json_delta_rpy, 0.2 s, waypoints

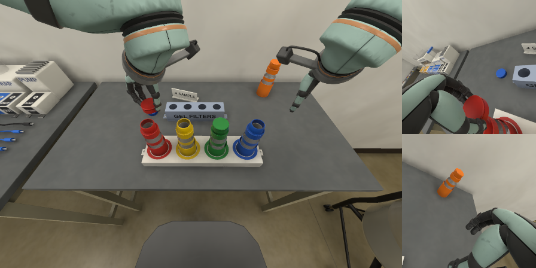R 448 -254 210, 0 0 -100, 76 -65 0, 58, tips 12 4 104, 18 74 105, 4 75 105. L 435 130 210, 0 -1 -100, -54 -84 0, 36, tips 13 -14 105, 18 -64 105, 3 -63 105. Base. Head 0 43. Camera 172 -1 441, 59 0 -81, 0 -100 0

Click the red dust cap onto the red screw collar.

{"right": {"position": {"x": 0.8, "y": 0.6, "z": -0.2}, "thumb": {"thumb_x": 0.2, "thumb_y": 0.0, "thumb_z": 0.0}, "index": {"index_x": 0.6, "index_y": -0.3, "index_z": -0.1}, "middle": {"middle_x": 0.0, "middle_y": -0.1, "middle_z": 0.0}}, "left": {"position": {"x": -19.2, "y": 17.9, "z": -1.1}, "rotation": {"roll": 0.5, "pitch": 0.3, "yaw": -6.0}, "grip": 0.27, "thumb": {"thumb_x": 3.1, "thumb_y": -32.5, "thumb_z": -10.6}, "index": {"index_x": -1.0, "index_y": 22.4, "index_z": -6.0}, "middle": {"middle_x": 1.3, "middle_y": 12.0, "middle_z": -3.1}}, "base": {"forward": 0.0, "left": -0.1, "turn_left": 0.0}}
